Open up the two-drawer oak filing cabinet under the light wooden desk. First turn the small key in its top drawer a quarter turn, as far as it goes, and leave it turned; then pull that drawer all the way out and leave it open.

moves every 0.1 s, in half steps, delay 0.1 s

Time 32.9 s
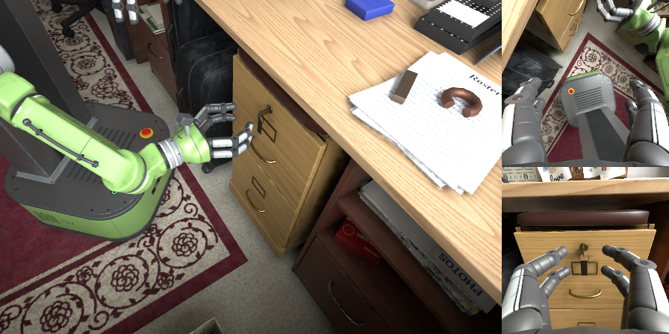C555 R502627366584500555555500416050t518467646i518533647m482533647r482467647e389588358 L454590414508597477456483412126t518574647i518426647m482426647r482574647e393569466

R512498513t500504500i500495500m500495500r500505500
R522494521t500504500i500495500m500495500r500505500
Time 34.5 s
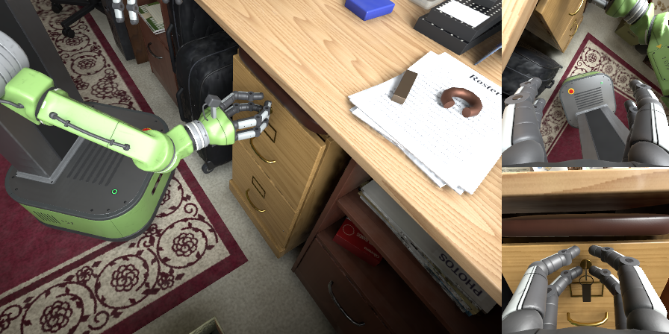C555 R515625376584500554554501416011t518486646i518512647m482512647r482488647e397588357 L454590414508597477456483412126t518574647i518426647m482426647r482574647e393569466

R501502499519500512500t500504500i500495500m500495500r500505500
R502502496529500519500t500504501i500495500m500495500r500505500
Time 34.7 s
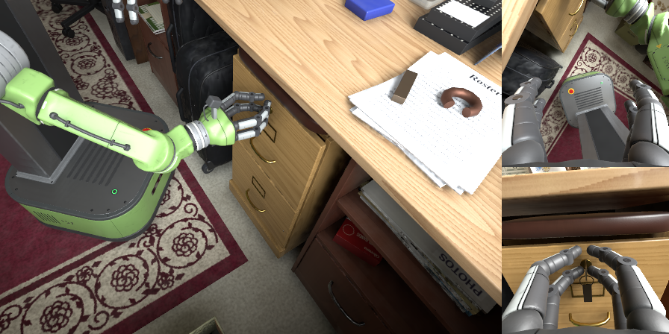C555 R515625376584500554554506416005t518488646i518509647m482509647r482491647e397588357 L454590414508597477456483412126t518574647i518426647m482426647r482574647e393569466

R503504494540500525500t500504501m500499500
R504504493551500531500t500505500r500501499
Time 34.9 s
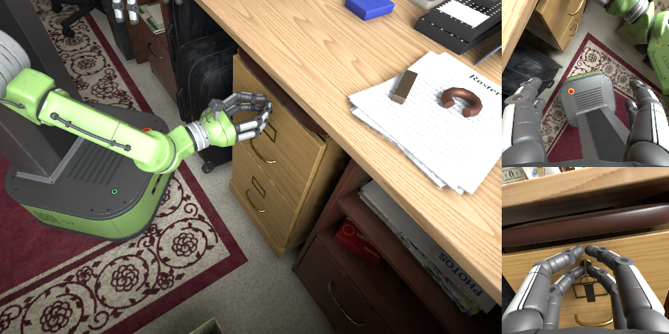C555 R515625376584500554553517417000t518491646i518507647m482509648r482492647e397588357 L454590414508597477456483412126t518574647i518426647m482426647r482574647e393569466

R504506493558500536500t500504498i500494497m500491496r500508496
R504508493560500537500t500513492i500479488m500476487r500522488
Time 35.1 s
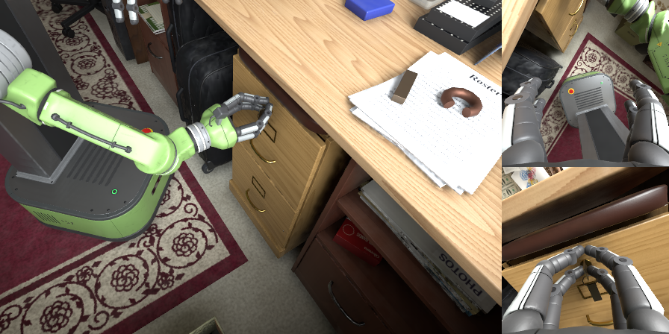C555 R516625375584500554550538422000t518492647i518506647m482509648r482493648e398587357 L454590414508597477456483412126t518574647i518426647m482426647r482574647e393569466

R503508492561500539500t500507495i500487493m500483492r500515493
R502510493561500539500t500502499i500495498m500492497r500506498
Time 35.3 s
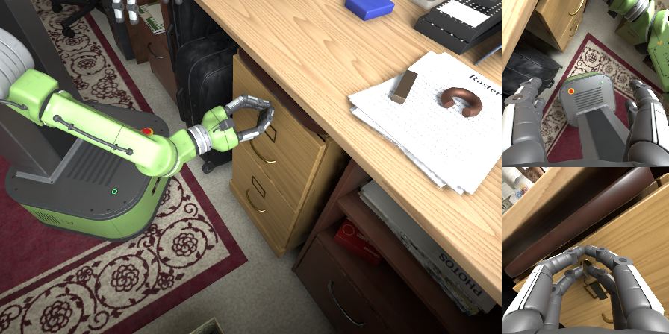C555 R516626374584499554543560433000t518493646i518505646m482508647r482494647e400587356 L454590414508597477456483412126t518574647i518426647m482426647r482574647e393569466

R500510494560500540500t500501499i500496498
R502512496560500540500t500501499i500497498
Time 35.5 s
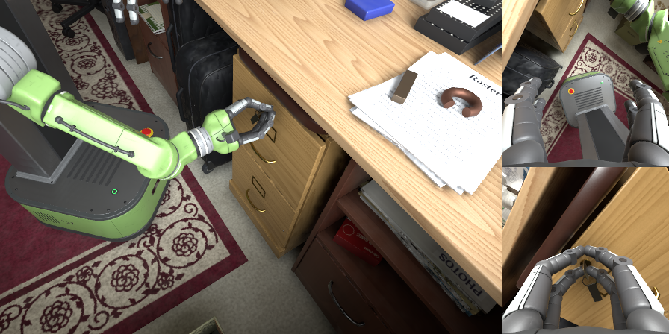C555 R517627373584499554533579449000t518493646i518504646m482508647r482493647e401587356 L454590414508597477456483412126t518574647i518426647m482426647r482574647e393569466

R500512497561500539500r500507497
R500512497561500539500
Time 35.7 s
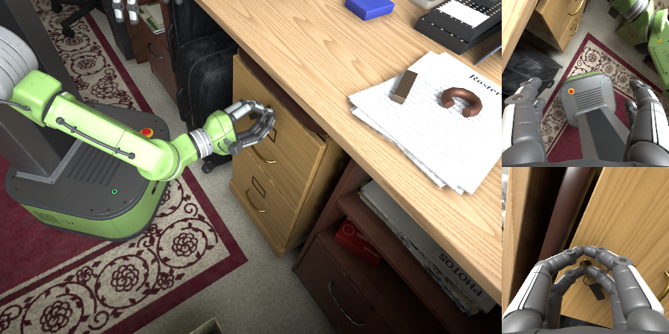C555 R517628373584500553521592467000t518492646i518505646m482508648r482493647e402586356 L454590414508597477456483412126t518574647i518426647m482426647r482574647e393569466

R500512500561500539500
R499512501561500539500
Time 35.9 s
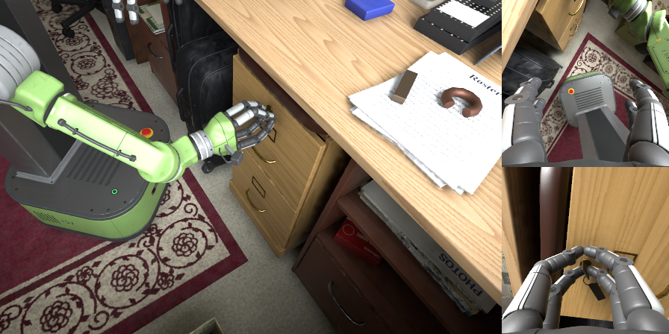C555 R517629373585499553508599489000t518492646i518505646m482508648r482493647e403586355 L454590414508597477456483412126t518574647i518426647m482426647r482574647e393569466

R497514503561500539500
R497512503561500539500
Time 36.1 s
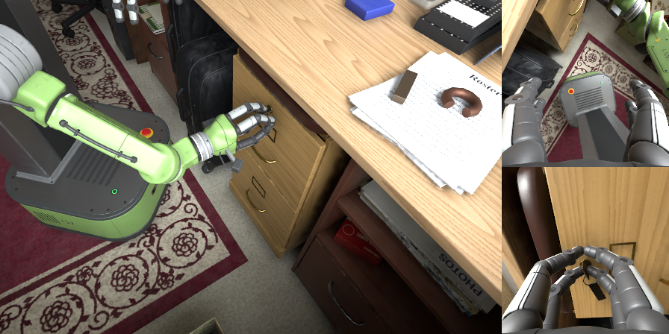C555 R517630373585499553494599511000t518492646i518505646m482508648r482493647e404586355 L454590414508597477456483412126t518574647i518426647m482426647r482574647e393569466

R496512504558500539500
R496510504548500531500
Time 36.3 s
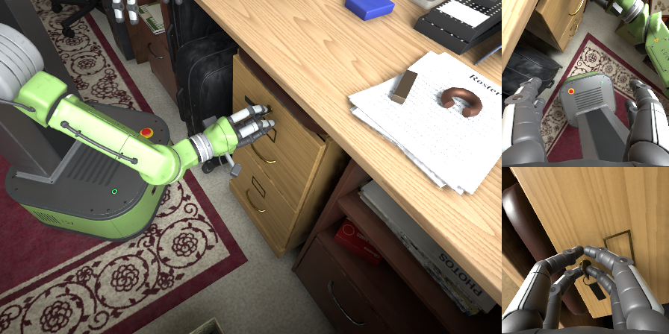C555 R517631373585499553480592533000t518492646i518505646m482508648r482492647e405585355 L454590414508597477456483412126t518574647i518426647m482426647r482574647e393569466

R497506503533500521500
R499504501521500513500
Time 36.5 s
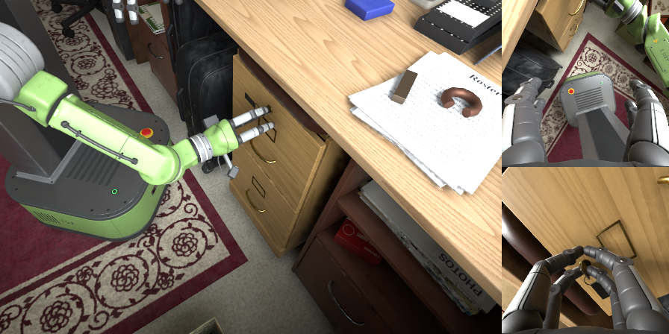C555 R517632373585500553470582549000t518492646i518505646m482508648r482492647e405585355 L454590414508597477456483412126t518574647i518426647m482426647r482574647e393569466

R499504501514500509500
hold
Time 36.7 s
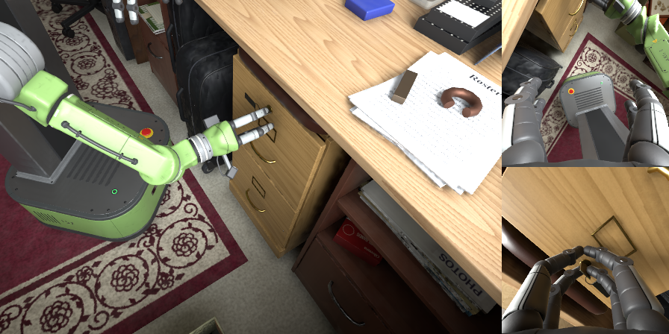C555 R517632373585500553466576556000t518492646i518505646m482509648r482492648e405585355 L454590414508597477456483412126t518574647i518426647m482426647r482574647e393569466

hold
hold
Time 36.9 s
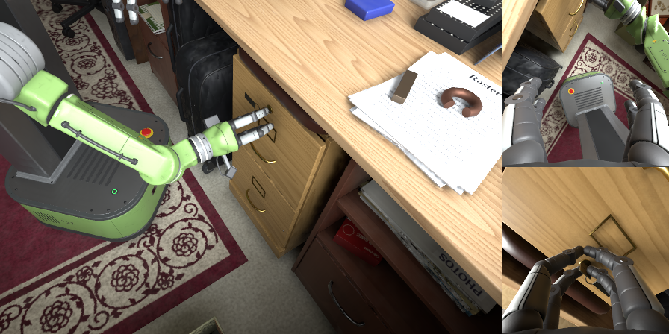C555 R517633374585500553464573558000t518492646i518505646m482509648r482491648e405585355 L454590414508597477456483412126t518574647i518426647m482426647r482574647e393569466

hold
hold
R499504501
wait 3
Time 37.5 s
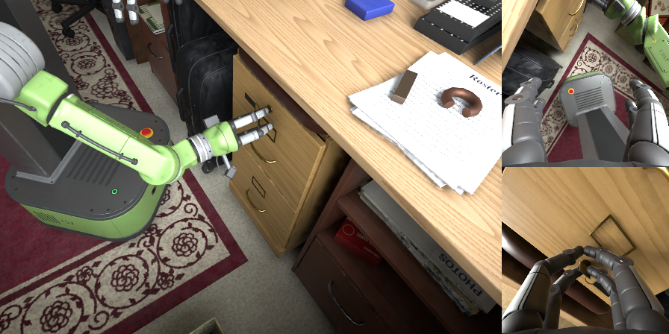C555 R517633374585500553464574558000t518492646i518505646m482509648r482491648e405585355 L454590414508597477456483412126t518574647i518426647m482426647r482574647e393569466

R493502496496498501500t500501499i500498499m500493497r500508497
R486502491491496503500t500498500i500503500m500498498r500502498
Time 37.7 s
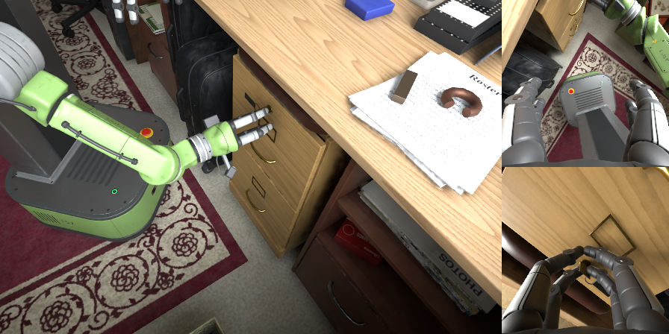C555 R516633374585500553464574557000t518492646i518505646m482509648r482491648e405585355 L454590414508597477456483412126t518574647i518426647m482426647r482574647e393569466

R474502484481494504500t500494501i500509501m500504499r500497499
R464502476472492505500t500494501i500510501m500506499r500495498
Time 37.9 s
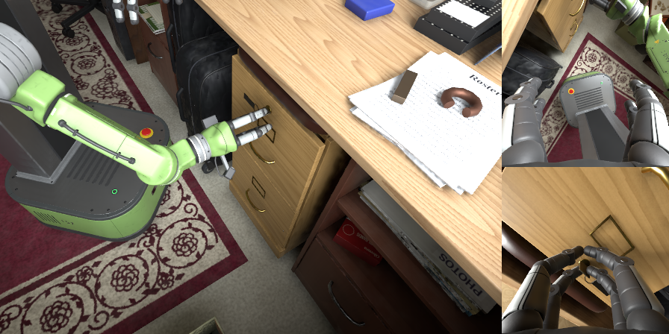C555 R515633373584503554462576554000t518490646i518506646m482509647r482489648e404585355 L454590414508597477456482412126t518574647i518426647m482426647r482574647e393569466

R463508478467492506500m500506500 L497502500
R471518483466492507500i500503500
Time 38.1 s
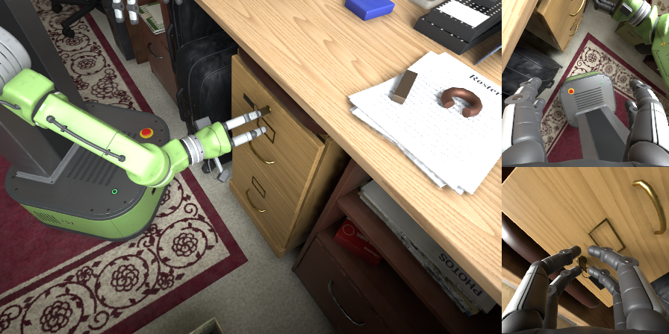C555 R511633370582511556459580543011t518486647i518513646m482512647r482486647e399585355 L454590414508597477456483412126t518574647i518426647m482426647r482574647e393569466

R485528492467490506500i500501500r500499500
R494536500467490506500
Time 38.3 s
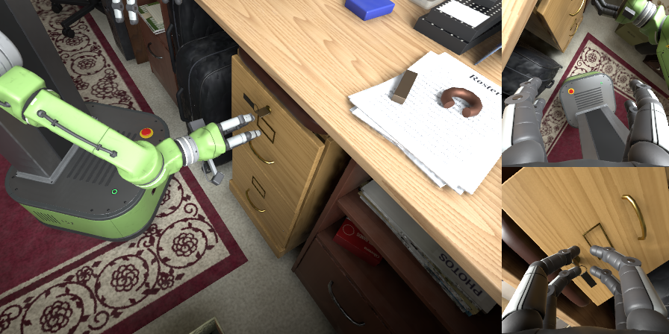C555 R508636369580520556456584532014t518485647i518515646m482515647r482485646e396584356 L454590414508597477456483412126t518574647i518426647m482426647r482574647e393569466

R500544506466490505500
R500548508464490506500
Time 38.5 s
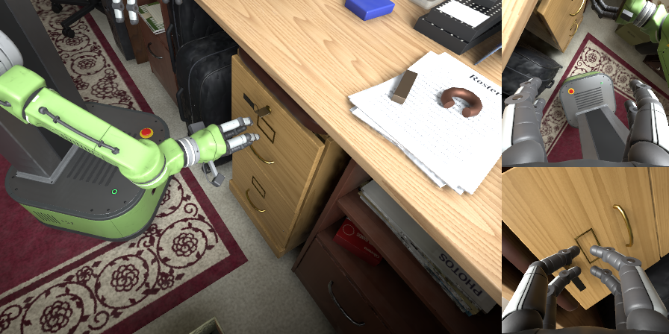C555 R507640369577529556453586520014t518485647i518515646m482515647r482485646e396584356 L454590414508597477456483412126t518574647i518426647m482426647r482574647e393569466

R498550507466492507500
R494548505466492507500
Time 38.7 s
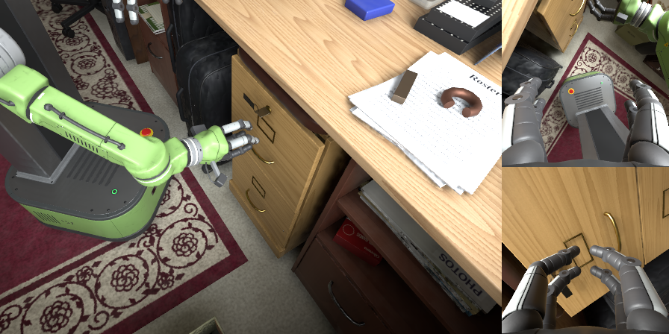C555 R508645370575537555451587508014t518485647i518515646m482515647r482485646e397584356 L454590414508597477456483412126t518574647i518426647m482426647r482574647e393569466

R490548504466492507500
R490546504464492506500
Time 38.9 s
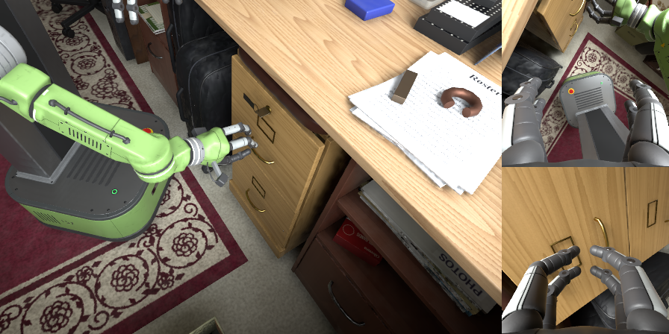C555 R507650370572546552449586495014t518485647i518515646m482515647r482485646e398584356 L454590414508597477456483412126t518574647i518426647m482426647r482574647e393569466

R498546507467490506500
R508544512467492506500
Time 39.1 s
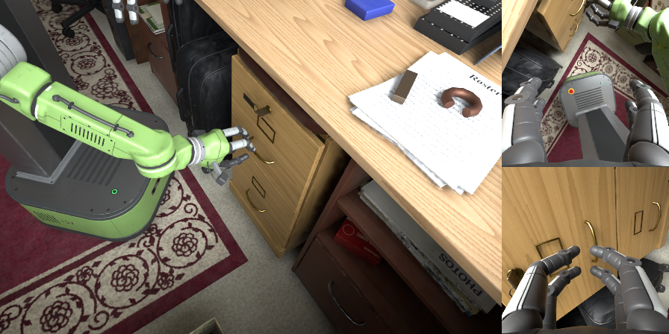C555 R506655370569553548448583483014t518485647i518515646m482515647r482485646e398583356 L454590414508597477456483412126t518574647i518426647m482426647r482574647e393569466

R521540516472494505500
R530538521479494504500e549486503 Le500500500
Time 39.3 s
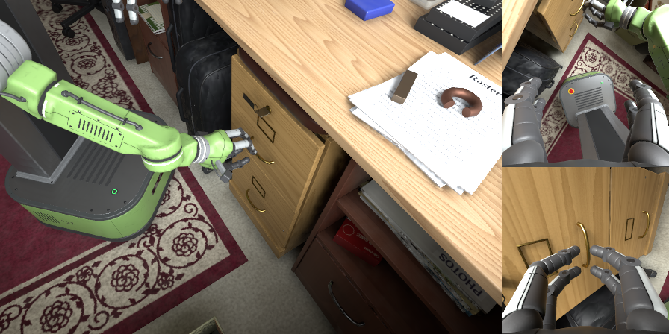C555 R507660372567560544446580472014t518485647i518515646m482515647r482485646e400583357 L454590414508597477456483412126t518574647i518426647m482426647r482574647e393569466

R535536522
R529530519
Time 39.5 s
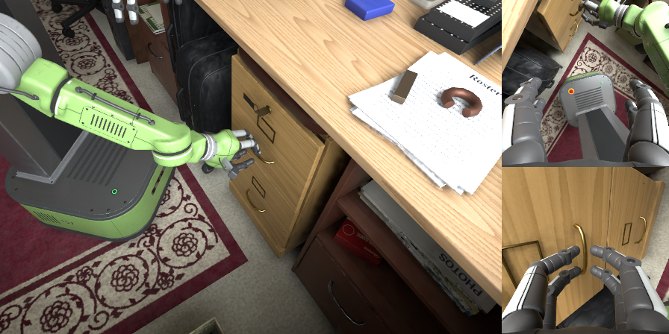C555 R511664374565563542447577466014t518485647i518515646m482515647r482485646e405582357 L454590414508597477456483412126t518574647i518426647m482426647r482574647e393569466

R519524515
R514516509
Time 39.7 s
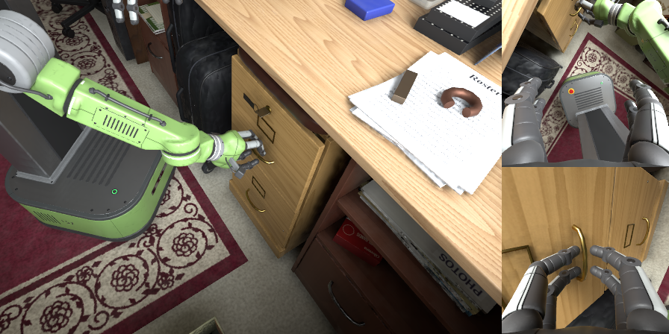C555 R514667376565564541446577466014t518485647i518515646m482515647r482485646e411581357 L454591414508597477456483412126t518574647i518426647m482426647r482574647e393569466

R507510504
hold
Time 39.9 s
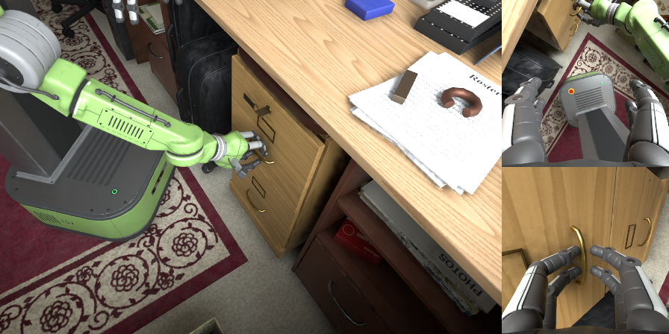C555 R515668377565564541446577466013t518486646i518515646m482515647r482485646e414581357 L454590414508597477456483412126t518574647i518426647m482426647r482574647e393569466

hold
Rt500502500i500498500m500497499r500502500
R503502503t500504500i500495500m500494499r500504500
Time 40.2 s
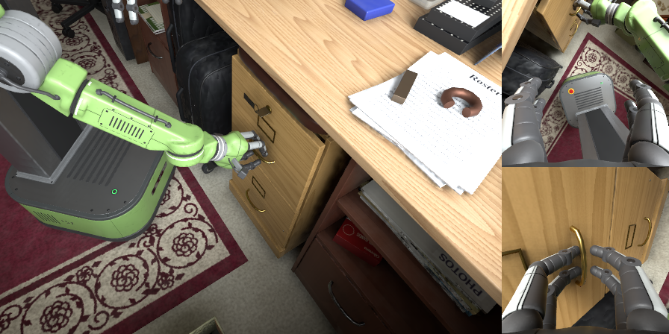C555 R515668377565564541446577466013t518486646i518515646m482515647r482486646e414581357 L454590414508597477456483412126t518574647i518426647m482426647r482574647e393569466

Rt500504500m500495500
R503502503t500504500i500495500m500496500r500504500
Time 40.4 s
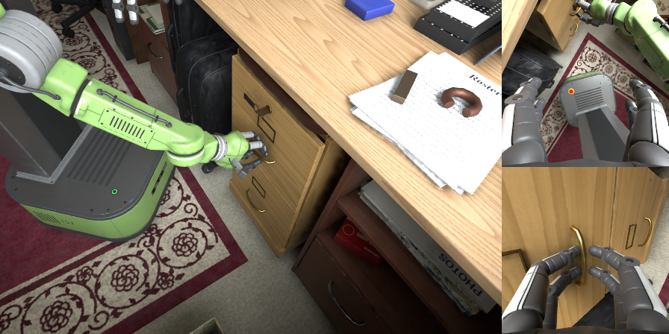C555 R515668377565564541446577466008t518489646i518512647m482512646r482489646e414581357 L454590414508597477456483412126t518574647i518426647m482426647r482574647e393569465

Rt500504500i500495500m500496500r500504500
Rt500504500i500495500m500495500r500503501
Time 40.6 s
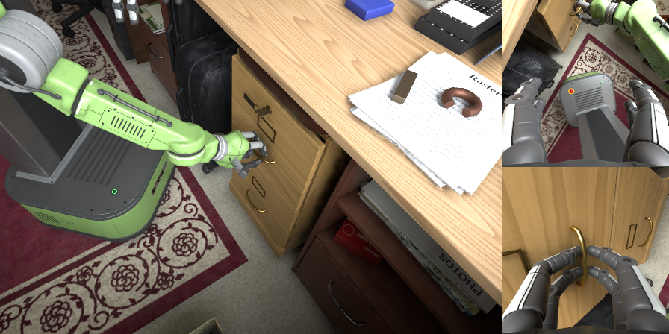C555 R516668377565564541446577466003t518491646i518509647m482510646r482491646e415581357 L454590414508597477456483412126t518574647i518426647m482426647r482574647e393569465

R493502496t500504500i500495500r500503501
R483502488t500501500i500498500m500499500r500501500
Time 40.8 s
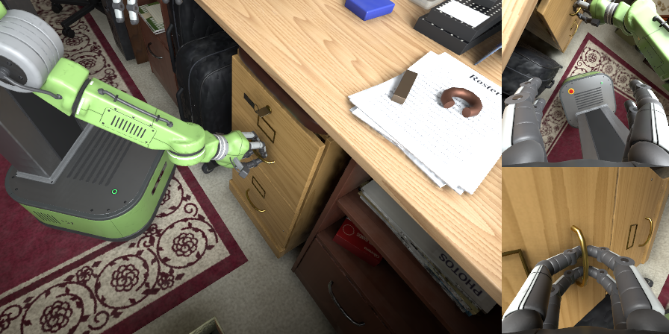C555 R516668377565564541446577466000t518493647i518507647m482507647r482492647e415581357 L454590414508597477456483412126t518574647i518426647m482426647r482574647e393569466

R465502478499500501500t500513493i500480489m500482490r500519490
R446502466t500526484i500466476m500466477r500534477
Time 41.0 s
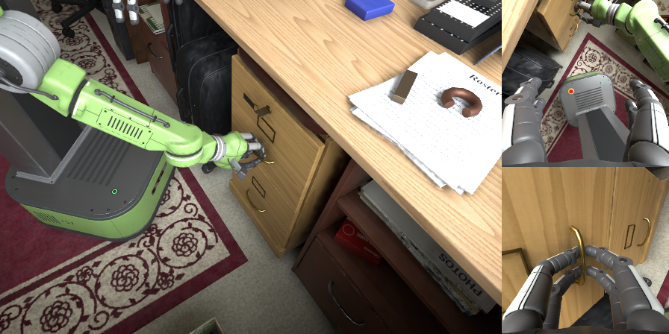C555 R514668376565564541446577466000t518491648i518506647m482506647r482492647e413581357 L454591414508597477456483412126t518574647i518426647m482426647r482574647e393569466

R424504454t500534477i500460466m500460468r500543466
R413502445499502501500t500531479i500462469
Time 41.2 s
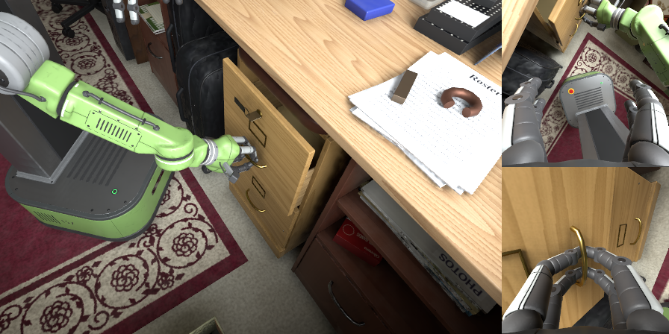C555 R508668372564565541446576465000t518494646i518501644m482502644r482495646e408582356 L454591414508597477456482412126t518574647i518426647m482426647r482574647e393569466

R407502442m500463470
R404502442500500503500
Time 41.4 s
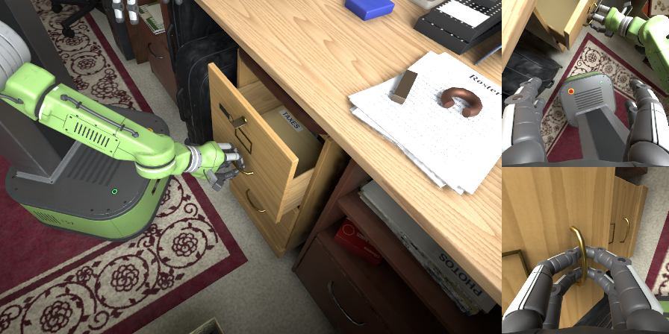C555 R498668366564565540445576465000t518494646i518501644m482502644r482495646e400583356 L454590414508597477456482412126t518574647i518426647m482426647r482574647e393569466

R407502442500500503500
R408502443r500541467
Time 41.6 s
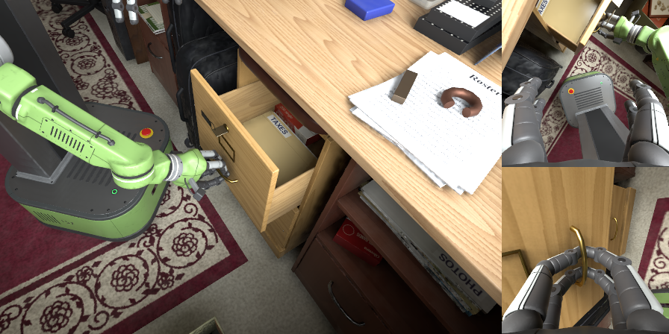C555 R488668360564566540444575465000t518494646i518502644m482503644r482494646e392583358 L454590414508597477456482412126t518574647i518426647m482426647r482574647e393569466

R408500443499500501500
R408502443497500503500
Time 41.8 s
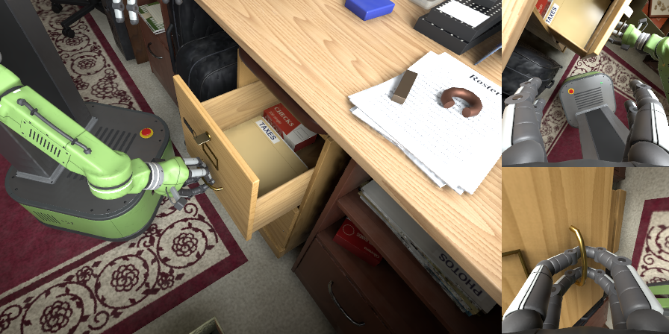C555 R479668354563566540444575465000t518493647i518502644m482503644r482494646e386583360 L454590414508597477456482412126t518574647i518426647m482426647r482574647e393569465

R408502443
R411502443498500504500
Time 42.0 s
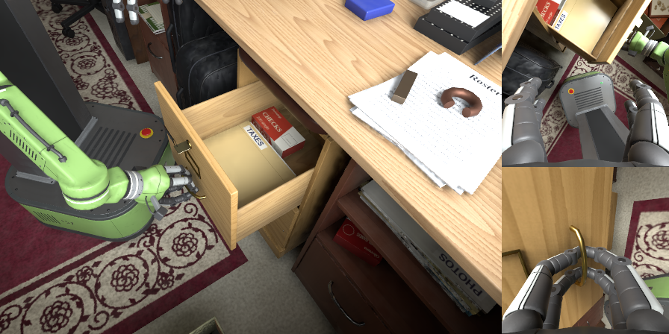C555 R470668348563567540443574464000t518493647i518502644m482503644r482494646e382582362 L454590414508597477456483412126t518574647i518426647m482426647r482574647e393569465

R418502448
R429502457
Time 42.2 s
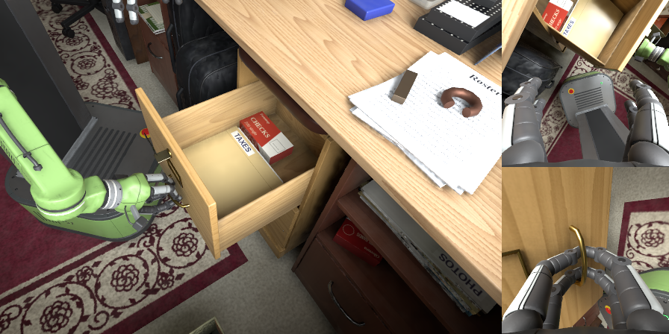C555 R460668342562568539443574464000t518493647i518502644m482503644r482494646e381582365 L454590414508597477456483412126t518574647i518426647m482426647r482574647e393569465

R443502466497500503500
R456502473
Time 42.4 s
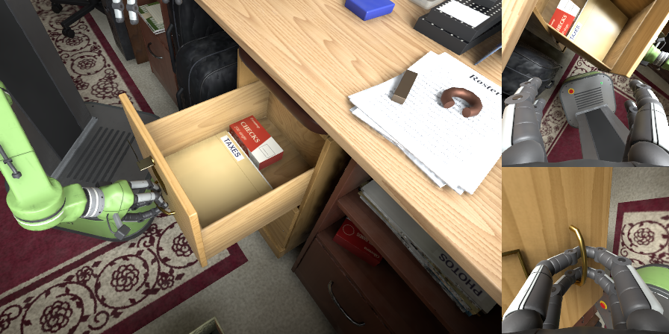C555 R453668338562568539443573464000t518493647i518502644m482503644r482494646e382581366 L454590414508597477456483412126t518574647i518426647m482426647r482574647e393569465

R471500481
R481500488
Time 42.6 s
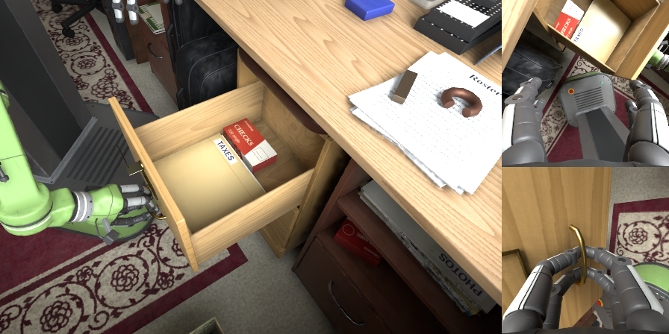C555 R449668335562569539442573463000t518493647i518502644m482503644r482494646e382581367 L454590414508597477456483412126t518574647i518426647m482426647r482574647e393569466

R488502493
R490502493
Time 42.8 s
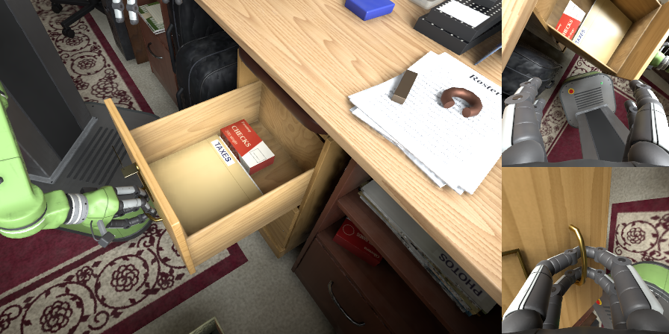C555 R448668334561569539442573463000t518493647i518502644m482503644r482494646e383581367 L454590414508597477456483412126t518574647i518426647m482426647r482574647e393569466

R492500494t500532478
hold
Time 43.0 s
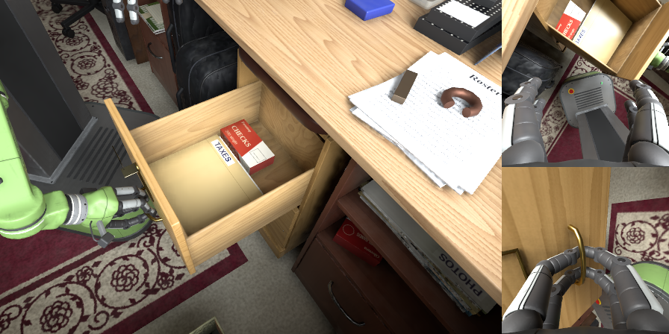C555 R448669334561569539442572463000t518493647i518501644m482502644r482494646e383581367 L454591414508597477456482412126t518574647i518426647m482426647r482574647e393569466

hold
R496502498t500518490i500481489m500480489r500524486 L497502500
R497502500501500499500t500501500i500504502m500503502r500500501
